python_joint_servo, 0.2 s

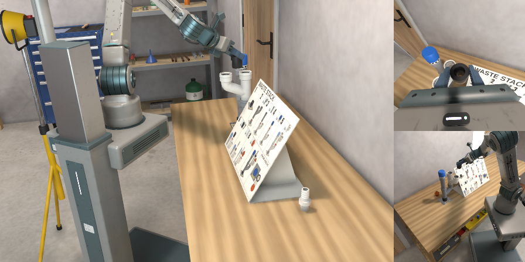R joints -28 27 -107 138 99 58 67, 349 -342 362, 73 -38 -57, -46 -89 0, 45. Torso joints 549. Camera -945 -936 693, 78 48 -41, 49 -87 -7
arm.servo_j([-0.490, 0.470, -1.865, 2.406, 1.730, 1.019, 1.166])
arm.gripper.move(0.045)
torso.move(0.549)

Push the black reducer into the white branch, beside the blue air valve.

arm.servo_j([-0.447, 0.452, -1.801, 2.429, 1.753, 1.009, 1.105])
arm.gripper.move(0.035)
